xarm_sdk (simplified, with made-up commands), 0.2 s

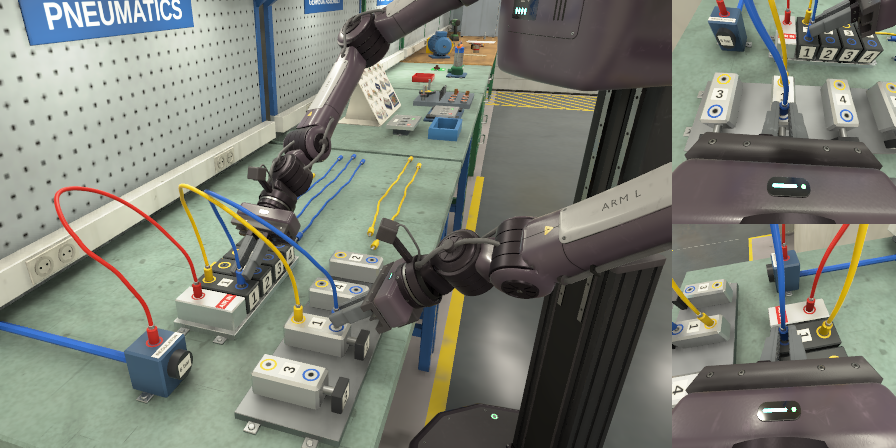R 596 -68 79, 55 63 -54, 75 -66 0, 12. L 470 99 78, 64 -49 -59, -61 -80 0, 12. Base. Camera 640 661 510, -25 -87 -43, -96 28 0
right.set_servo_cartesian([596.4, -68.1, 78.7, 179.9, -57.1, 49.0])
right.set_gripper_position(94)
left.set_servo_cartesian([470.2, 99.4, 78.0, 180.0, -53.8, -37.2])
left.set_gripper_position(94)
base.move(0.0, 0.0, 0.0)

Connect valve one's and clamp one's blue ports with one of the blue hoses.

right.set_servo_cartesian([594.6, -70.1, 70.1, 179.9, -56.1, 49.0])
right.set_gripper_position(3)
left.set_servo_cartesian([468.6, 101.2, 70.6, 180.8, -52.4, -37.9])
left.set_gripper_position(3)
